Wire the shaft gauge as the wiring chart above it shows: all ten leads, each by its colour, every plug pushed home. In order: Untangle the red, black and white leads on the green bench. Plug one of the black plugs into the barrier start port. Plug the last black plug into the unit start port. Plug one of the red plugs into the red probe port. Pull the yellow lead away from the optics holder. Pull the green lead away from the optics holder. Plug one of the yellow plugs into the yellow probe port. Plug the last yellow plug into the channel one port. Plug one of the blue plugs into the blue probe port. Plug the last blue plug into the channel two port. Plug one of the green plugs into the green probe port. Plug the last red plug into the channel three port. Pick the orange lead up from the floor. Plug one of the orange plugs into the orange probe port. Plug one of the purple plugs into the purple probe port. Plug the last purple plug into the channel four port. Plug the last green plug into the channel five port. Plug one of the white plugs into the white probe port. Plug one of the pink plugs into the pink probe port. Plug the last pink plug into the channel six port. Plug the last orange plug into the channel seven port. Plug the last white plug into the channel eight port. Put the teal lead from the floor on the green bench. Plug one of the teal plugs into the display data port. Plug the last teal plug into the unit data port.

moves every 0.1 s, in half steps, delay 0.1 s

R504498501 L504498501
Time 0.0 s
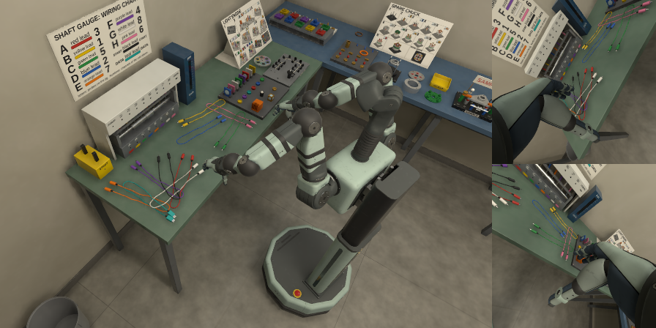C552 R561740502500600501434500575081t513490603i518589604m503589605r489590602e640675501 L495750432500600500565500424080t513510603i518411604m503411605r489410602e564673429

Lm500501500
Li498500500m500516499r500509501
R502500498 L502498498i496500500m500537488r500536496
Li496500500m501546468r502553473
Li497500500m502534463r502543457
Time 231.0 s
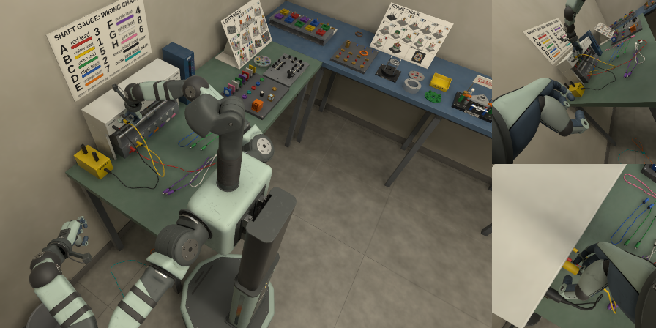C552 R392756496437570467542567561016t514519591i514559591m506537557r492535551e475683471 L394750367518591538522534409013t514479590i514442592m505463562r492466556e437726281

Rm500500503
hold
Rm499500502
R506496501t500503500i500497500
R511490504t500502499i500498499m500500501
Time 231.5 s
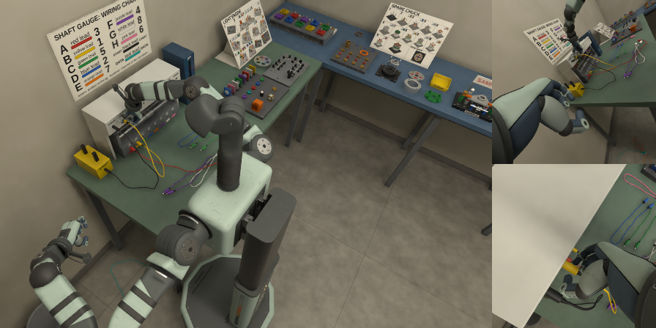C552 R392755496437570467542567561013t514521591i514557592m505537562r492534555e475683472 L394750367518591538522534409013t514479590i514442592m505463562r492466556e437726281

R522484504t501507497i501493497m500500498r500500499
R535478499t501513494i502488494m500500497r500500497
R549478489500498498500t500499501i500500501m500500501r500500501
R563484482503498496500t500496502i499503503m500500502
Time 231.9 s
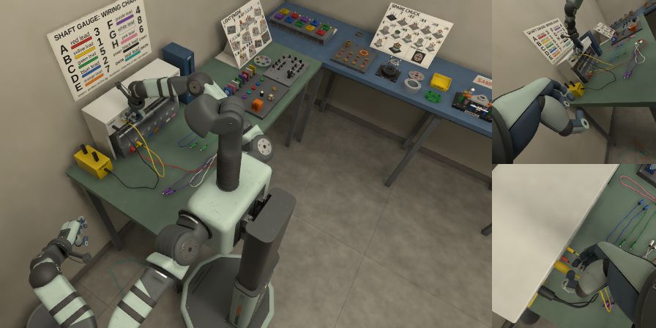C552 R398752496437570467542567562000t515530587i516549588m505537561r492534554e480677473 L394750367518591538522534409013t514479590i514442592m505463562r492466556e437726281

R568502487507494493500t500495503r500500502
R571526500513490486500i500502501
R572546516520484481500
R570558526525482478500
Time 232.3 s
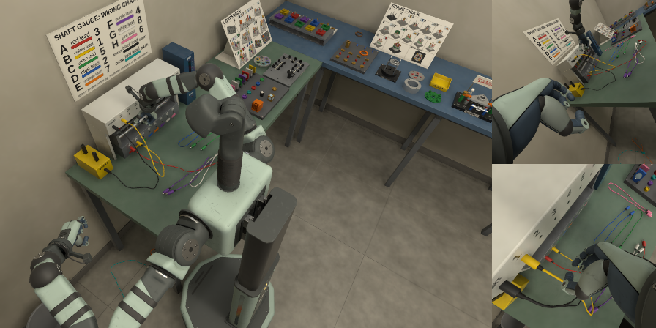C552 R412756496446578470543557570007t515525590i515554591m505537562r492534556e486671474 L394750367518591538522534409013t514479590i514442592m505463562r492466556e437726281

R572564530527480477500
R572566530527480477500
R573566531529480479500
R572564530529480479500
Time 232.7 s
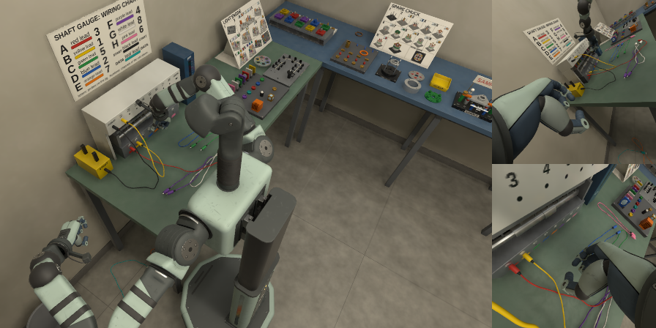C552 R425769502461589478540538584007t515525590i515554592m505537562r492534556e484671472 L394750367518591538522534409013t514479590i514442592m505463562r492466556e437726281

R572564530529480479500e468524486
R572566530531480479500
R568568530528480483500
R558568526525484485500
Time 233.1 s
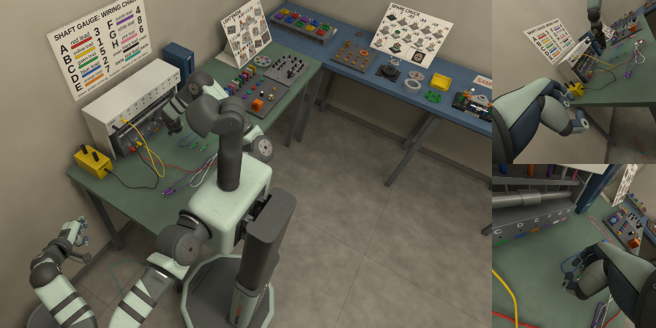C552 R440783509476597494530513594007t515525590i515554592m505537562r492534556e479676470 L394750367518591538522534409013t514479590i514442592m505463562r492466556e437727281

R541564520518488489500
R522554510511494494500
R509538506
R504518503502500500500
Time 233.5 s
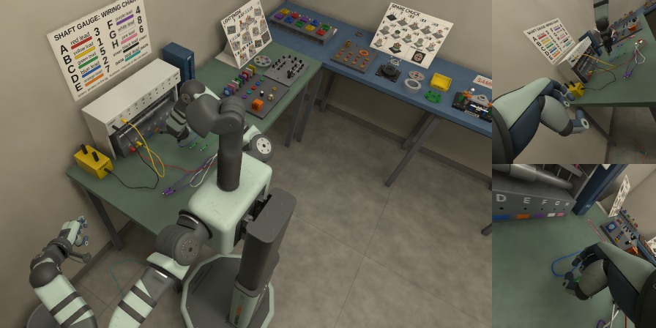C552 R446796513483598503524501597007t515525590i515554592m505537562r492534556e472686470 L394750367518591538522534409013t514479590i514442592m505463562r492466556e437726281

hold
hold
R504498499
Rt500499501i499501502
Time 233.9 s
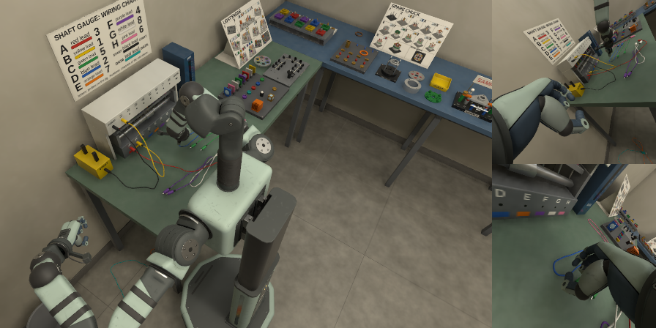C552 R446797513483598504524500597007t515525590i515554592m505537562r492534556e471688470 L394750367518591538522534409013t514479590i514442592m505463562r492466556e437727281

Rt500493507i498508508
Rt500483513i497521513
Rt501474513i498529510
Rt500473506i500524503
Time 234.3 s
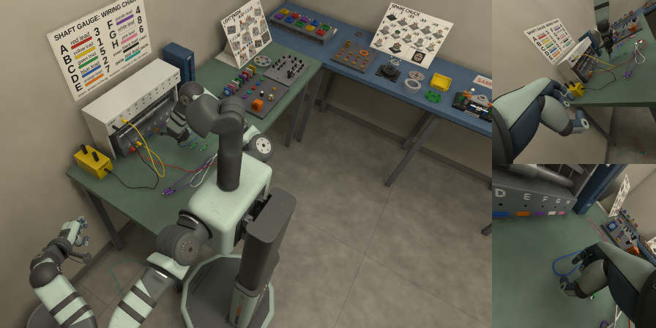C552 R446797513483598504524500597035t515509604i512576605m505537562r492534556e471688470 L394750367518591538522534409013t514479590i514442592m505463562r492466556e437726281

Rt498481499
Ri501504499
hold
hold
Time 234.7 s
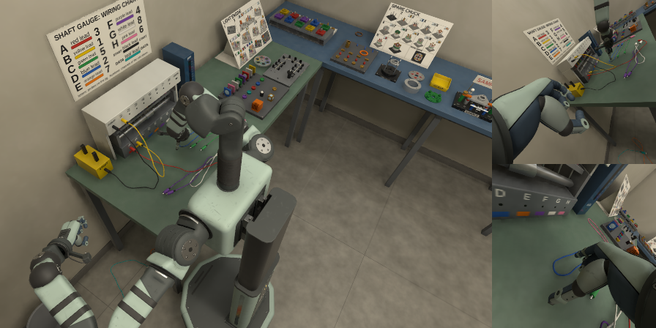C552 R446797513483598504524500597059t513491603i513587605m505537562r492534556e471688470 L394750367518591538522534409013t514479590i514442592m505463562r492466556e437726281

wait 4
Rt500507502i500498501
Rt500511501i500495501
Rt500513501i500492501
Rt500512500i500491500
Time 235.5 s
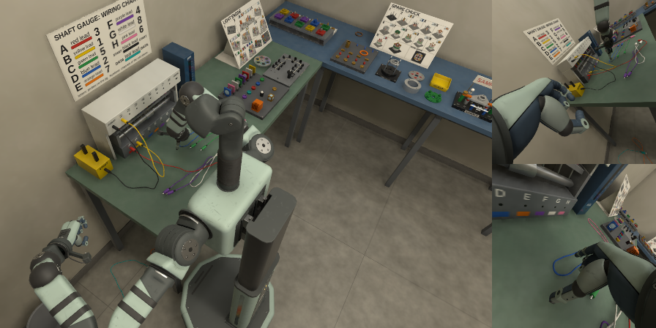C552 R446797513483598504524500597050t513498604i513584605m505537562r492534556e471688470 L394750367518591538522534409013t514479590i514442592m505463562r492466556e437726281

Rt500511500i500490500
Rt500511500i500490500
Rt500512500i500490500
Rt500510500i500489500
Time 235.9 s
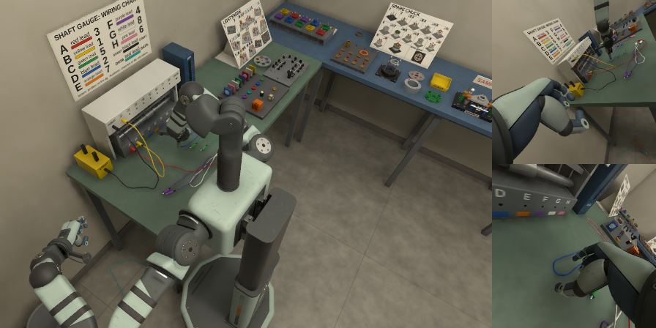C552 R446797513483598504524500597030t513512604i513572605m505537562r492534556e471688470 L394750367518591538522534409013t514479590i514442592m505463562r492466556e437726281

Rt500508500i500489500
Rt500508500i500489500
Rt500507500i500489500
Rt500506499i500493499m500500499r500500499
